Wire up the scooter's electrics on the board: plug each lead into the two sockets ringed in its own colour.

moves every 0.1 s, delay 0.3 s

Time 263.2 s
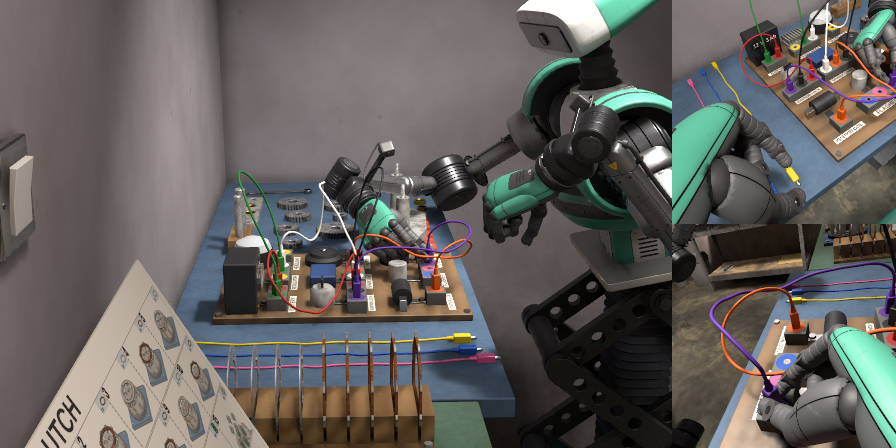C517 R533634652573566484488489401000t524537623i517557624m507545562r490543556l478542551e555625742 L558602581511591540597499474011t515471625i516435625m506456574r490460566l478461559e630622555

L479508483496509506500e479505498
L475510481495511507500e477504497
Re500500501 L470512481495512507500e473505498
L466513482495512508500e470505500
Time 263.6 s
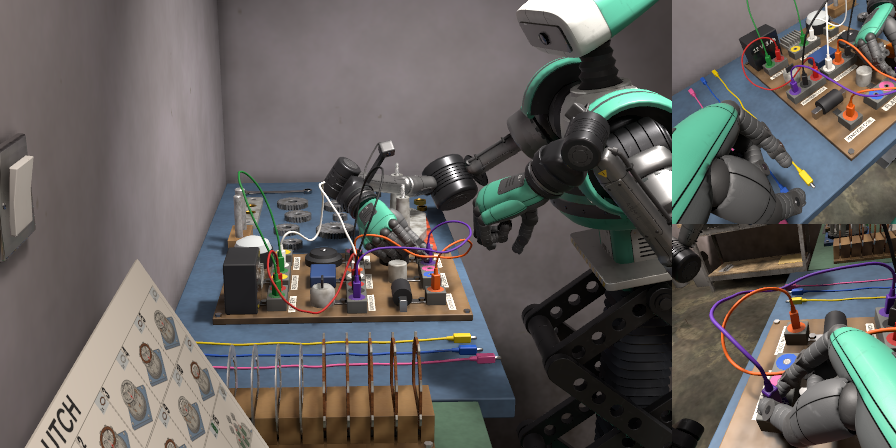C517 R533634652573566484488489401000t524537623i517557624m507545562r490543556l478542551e555625742 L554604576510593536594503466011t515471625i516435625m506456574r490460566l478461559e626623555

L461513485496511509500e468505502
L457513490497511510500e466506504
L452511495497510511500e463506505
L448509501498510512500e461505508
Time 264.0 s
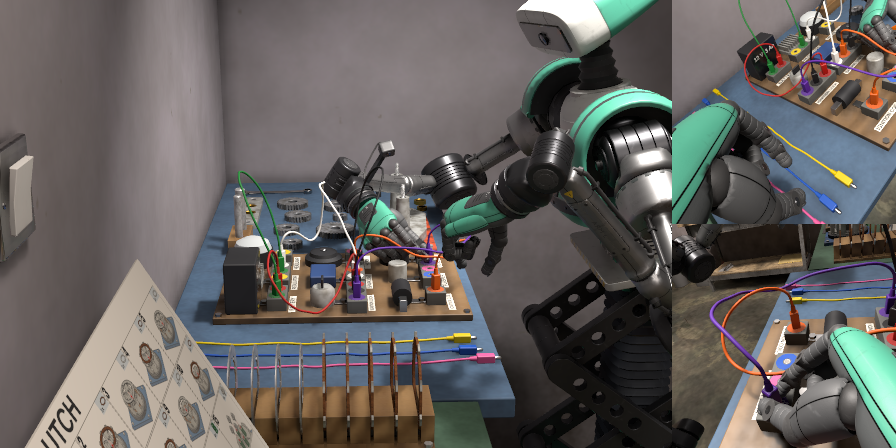C517 R533634652573566484488489401000t524537623i517557624m507545562r490543556l478542551e555624743 L541609569506596529587510451011t515471625i516435625m506456574r490460566l478461559e616625554

L444507506498510513500e459503510
L442504511497510514500e457500511
L441501515495510513500e456497511
L441498518494510513500e456492512
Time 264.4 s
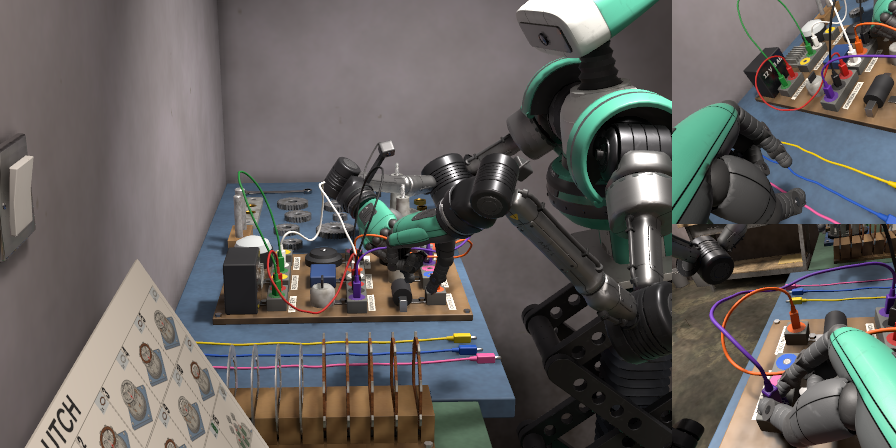C517 R533634652573566484488489401000t524537623i517557624m507545562r490543556l478542551e555624743 L522613567496596526576520438011t515471625i516435625m506456574r490460566l478461559e601627556

L442494520492510513500e458487512
L444491522490510513500e460484512
L447489522488510513500
L451487521487510512500
